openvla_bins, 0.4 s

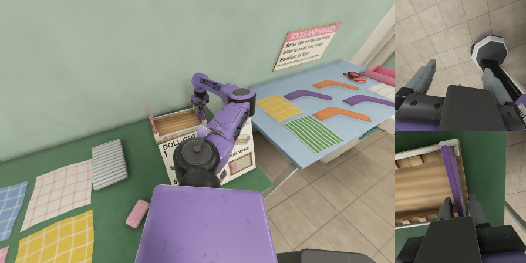R 17 -127 920, 0 67 75, 92 -28 26, 34. L -253 621 -107, 0 67 74, 7 -74 67, 94. Base. Head -86 48. Camera 688, 0 -67 -74

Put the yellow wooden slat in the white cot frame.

128 101 98 128 128 128 91 128 128 128 128 128 128 255 128 128 128 128 128
